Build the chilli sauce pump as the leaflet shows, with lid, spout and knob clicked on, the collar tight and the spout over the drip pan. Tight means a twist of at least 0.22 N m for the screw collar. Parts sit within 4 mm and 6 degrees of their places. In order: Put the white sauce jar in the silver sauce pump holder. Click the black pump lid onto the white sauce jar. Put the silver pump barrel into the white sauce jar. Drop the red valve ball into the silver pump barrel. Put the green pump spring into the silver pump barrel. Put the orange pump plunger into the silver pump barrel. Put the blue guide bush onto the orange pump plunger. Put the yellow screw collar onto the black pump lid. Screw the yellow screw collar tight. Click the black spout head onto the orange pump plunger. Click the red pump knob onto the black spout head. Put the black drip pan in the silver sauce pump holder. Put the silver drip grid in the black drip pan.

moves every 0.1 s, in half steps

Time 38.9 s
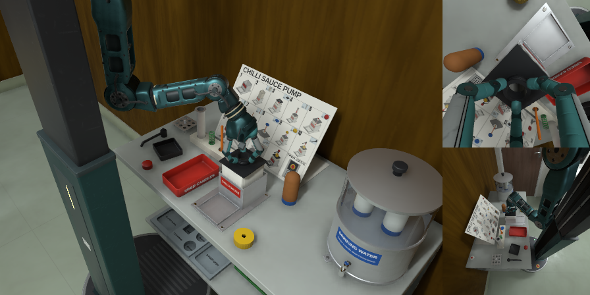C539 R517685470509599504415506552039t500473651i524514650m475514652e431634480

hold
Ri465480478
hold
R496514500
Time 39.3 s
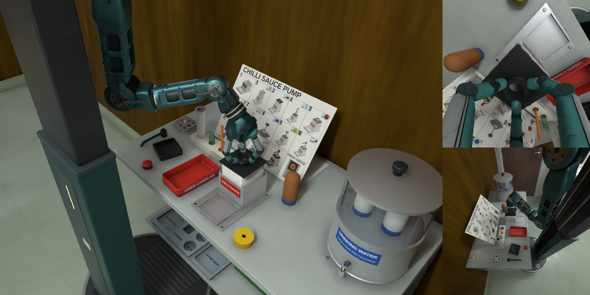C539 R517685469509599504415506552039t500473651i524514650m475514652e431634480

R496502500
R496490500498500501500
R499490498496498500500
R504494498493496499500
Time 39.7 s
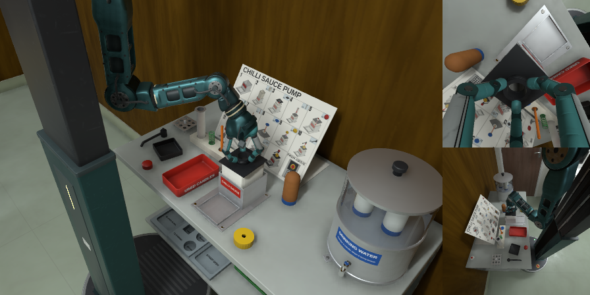C539 R516684469509600503415506552039t500473651i525514651m476514652e431634480

hold
hold
Ri464479476
hold
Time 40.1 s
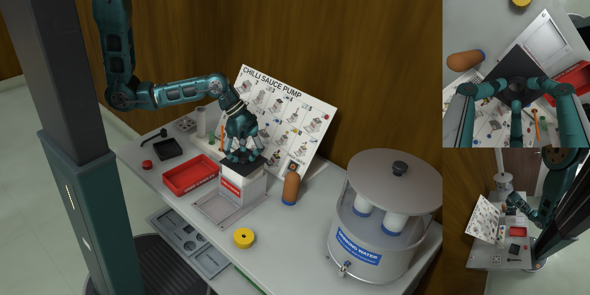C539 R517683469509600501414507551039t500473651i525514651m476514652e431634480

hold
R500506500
R500512500
R500516500
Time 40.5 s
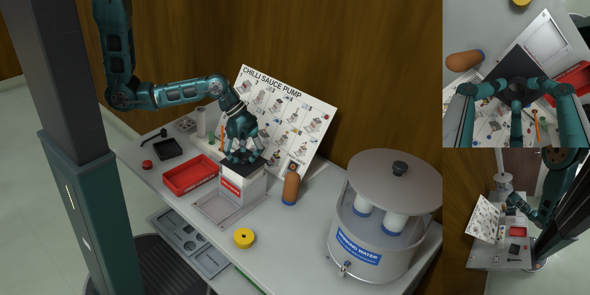C539 R517684469509600501414507551039t500473651i525514651m476514652e431634480

R500518500
hold
hold
R498500501
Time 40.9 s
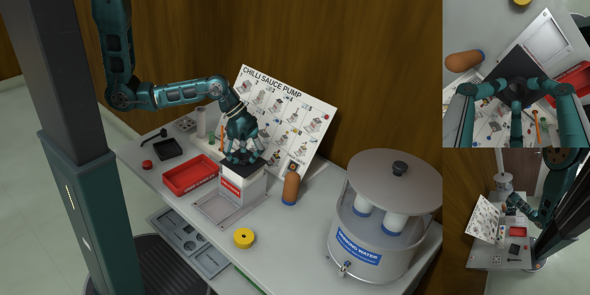C539 R517685469509600501414507551039t500473651i525514650m476514652e431634480

R498488501
R498488505494502501500
R499492507491504500500
R498496505493504499500
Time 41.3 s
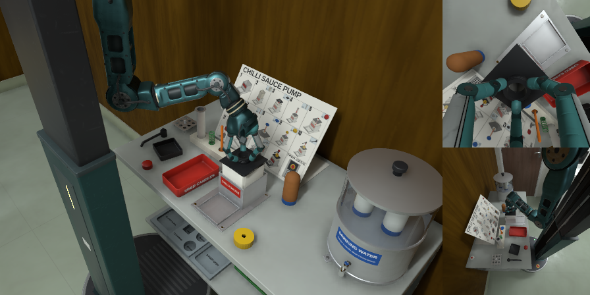C539 R517683470508600498414508551039t500473651i525514651m476514652e431634479

hold
hold
hold
R500508500
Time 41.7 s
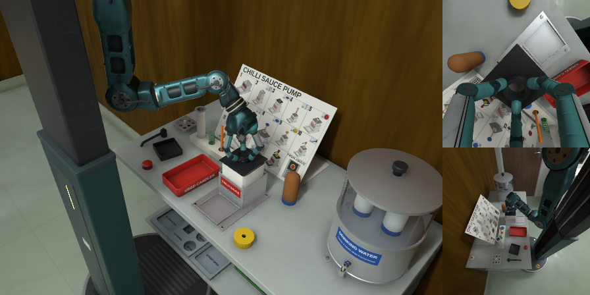C539 R517683470508600496415509552039t500473651i525514651m476514652e431634479

R500514500
R498516501
R498516501m537479476
R498514501
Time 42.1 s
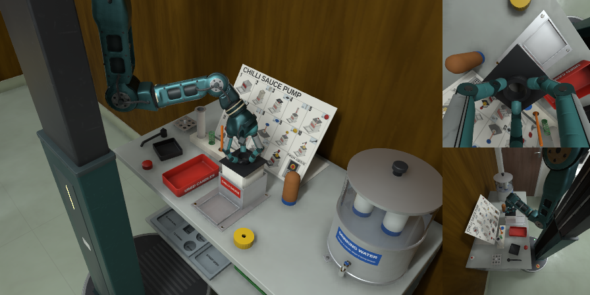C539 R517685470509600496415509552039t500473651i525514650m476514651e431634479

hold
hold
R497496504
R496482502
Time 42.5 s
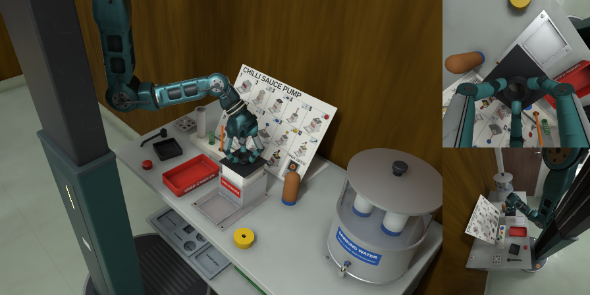C539 R517684470508600497415509552039t500473651i525514650m476514652e432634479

R498482496500500500500
R498490492504500498500
hold
hold
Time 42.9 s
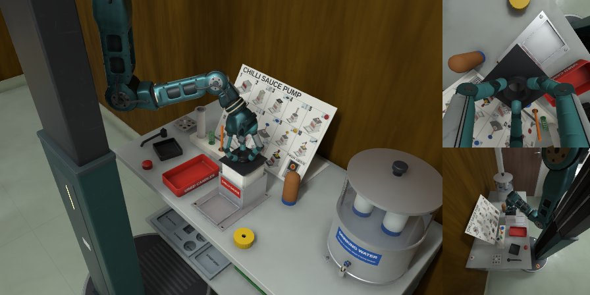C539 R516682469509600498415508552039t500473651i525514651m476514652e431634479

R499498498500500500500
Ri463478475m537480475
R500500500
hold
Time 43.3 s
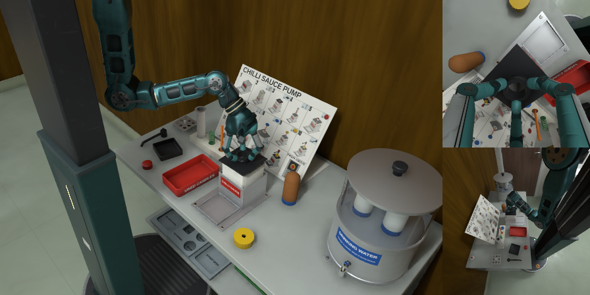C539 R516682469509600498415508552039t500473651i525514651m476514652e431634479

R500506500
R500512500
R498518501
R497518499
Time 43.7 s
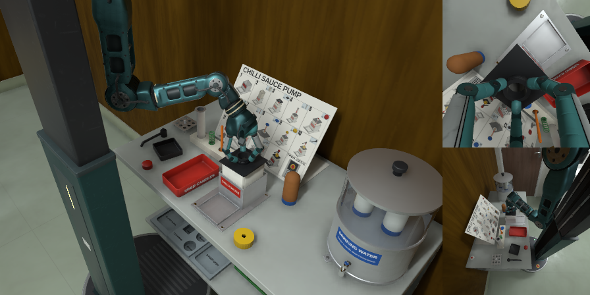C539 R516683469509600498415508553039t500473651i525514651m476514652e431634479

R497512499
Rt500530485i464478475m536480476
hold
hold
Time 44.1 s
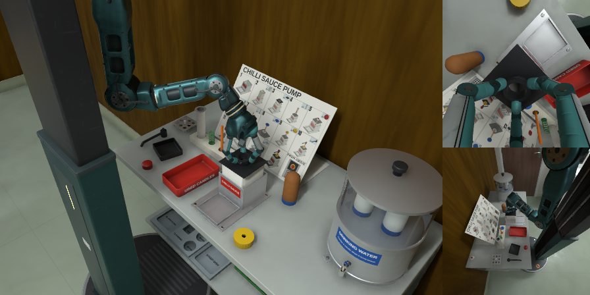C539 R517685469509600499415508552039t500472652i525514650m476514652e431634479

R496514500
R496520500
R496526500
R496530500t500531484i465480478m537479475
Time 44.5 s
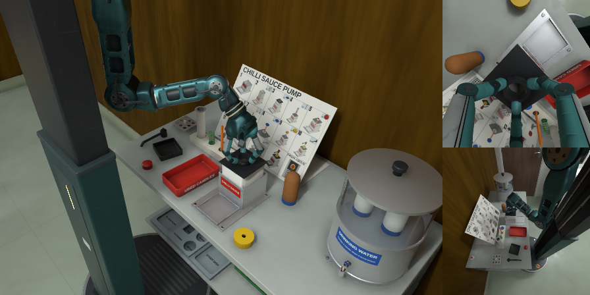C539 R517685469509600499415509552039t500472652i524514650m476514651e431634479

R496530500
hold
R495528498
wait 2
R495522498
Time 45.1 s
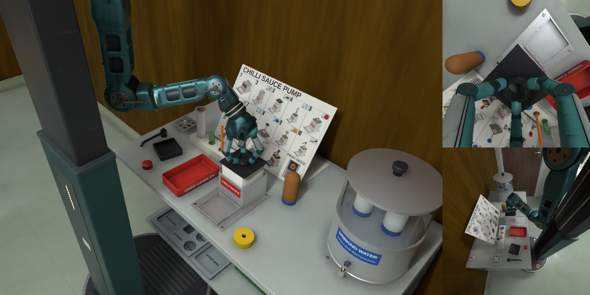C539 R517685469510600499415509552039t500473652i524514649m476514651e431634479

R495516498
R495510498
R495504498
hold
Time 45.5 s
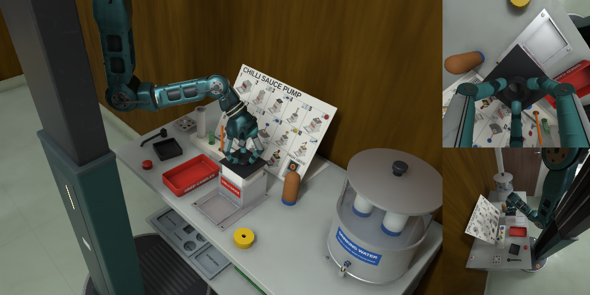C539 R517685469508600499415508552039t500472652i525514650m476514651e431634479

hold
Rt500524489i472484485m529483484
Rt500509497i490494497m511494496
Rt500499500i500500501m500500501
Rt500499500i501500500m499500500
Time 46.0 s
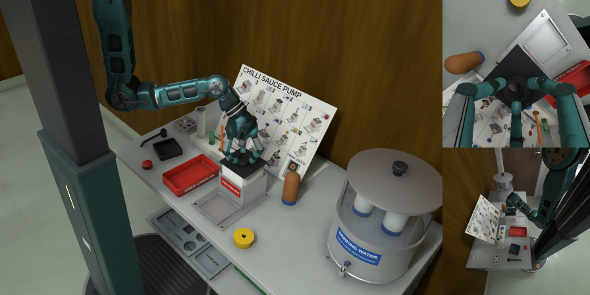C539 R517685469509600499415508552043t500470652i525515651m474515652e431634479

Rt500499500i501501500m499500500
Rt500499499i502501499m499500499
Rt500495500i505503501m496502500
Rt500494500i505503501m495503500
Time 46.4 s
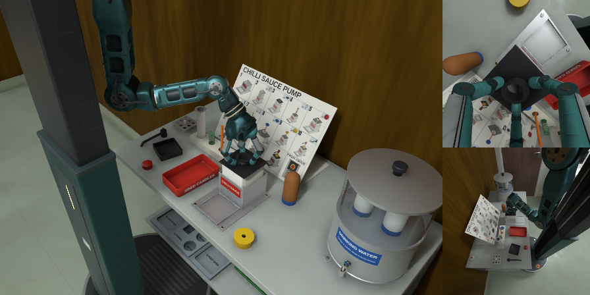C539 R516686469508600498415508552050t500466652i529517651m471517652e431634479

Rt500494501i504502502m495503501
Rt500497500i502501501
R501496502m499501500
R501476502i501501501
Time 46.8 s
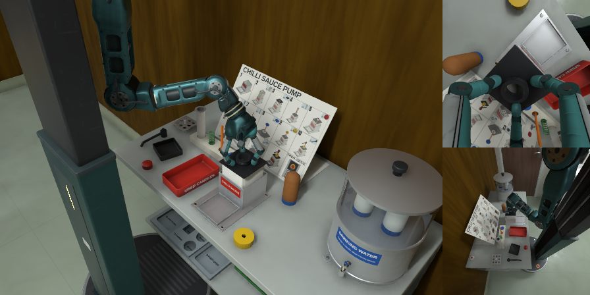C539 R516685469508600498415508553058t500462652i531518652m468519652e430634479

R500458504
R489464523501496502500
R477482547501490502500
R463494570501488502500
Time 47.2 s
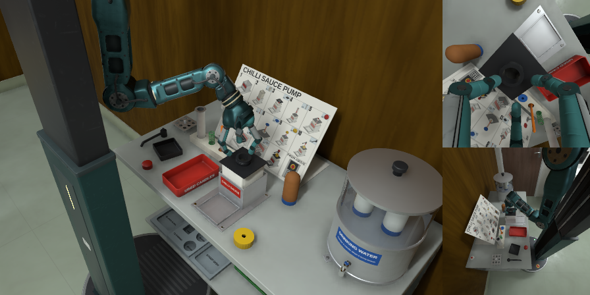C539 R514679474508600499414507550058t500462652i532519653m468519652e429634479

R458496586502486504500
R454496592502484504500
R454496595502484504500
R454496595501482506500
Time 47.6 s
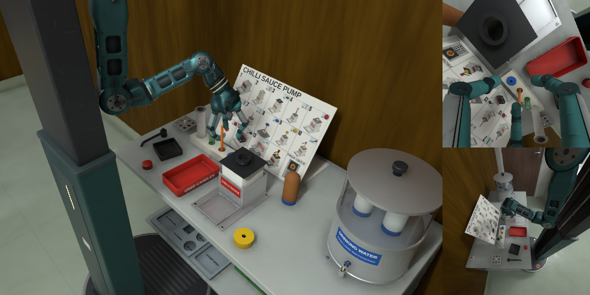C539 R505678492506600500409506540058t500462652i532519653m468519652e425633474

R455496594501480506500
R454496597501480506500
R453496598502480504500
R453496598500480504500
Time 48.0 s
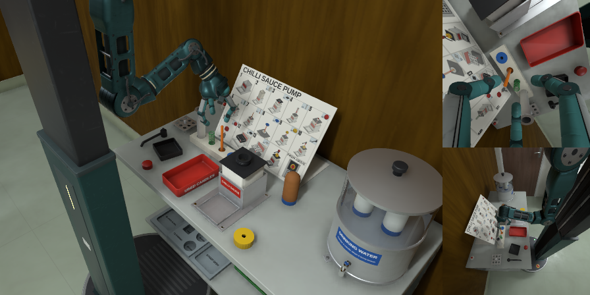C539 R494677514503600500403503525058t500462652i532519653m468519652e430634471

R454496597500480504500
R456494596501480506500
R456494591500478504500
R462496580500480504500
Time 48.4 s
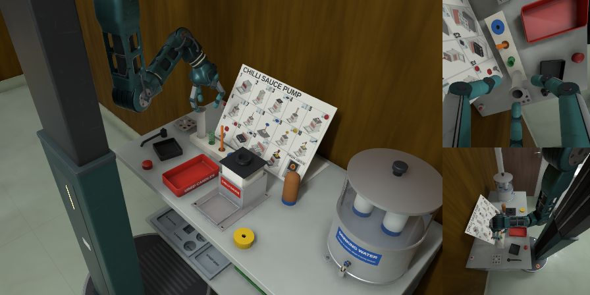C539 R484676533501600499401501510058t500462652i532519653m468519652e437634477

R469498563501482502500
R482498536
R493498513501496502500
hold
